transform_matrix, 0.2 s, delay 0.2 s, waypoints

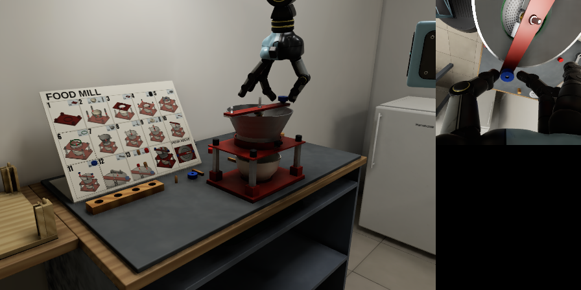R 484 -199 257, 1 -17 -99, 100 3 0, 35, tips 0 -31 175, 30 114 166, 0 28 178, -30 113 166. Base. Camera 175 722 393, 47 -83 -29, -87 -50 0
matrix: -0.031 0.999 0.007 0.484 0.985 0.032 -0.172 -0.199 -0.172 0.002 -0.985 0.257; gripper: 0.035; thumb: 0.000 -0.031 0.175; index: 0.030 0.114 0.166; middle: 0.000 0.028 0.178; ring: -0.030 0.113 0.166
base: 0.000 0.000 0.000

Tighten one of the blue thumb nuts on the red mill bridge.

matrix: -0.033 0.999 0.004 0.482 0.999 0.033 -0.039 -0.205 -0.039 0.003 -0.999 0.259; gripper: 0.036; index: 0.030 0.124 0.157; ring: -0.030 0.124 0.157
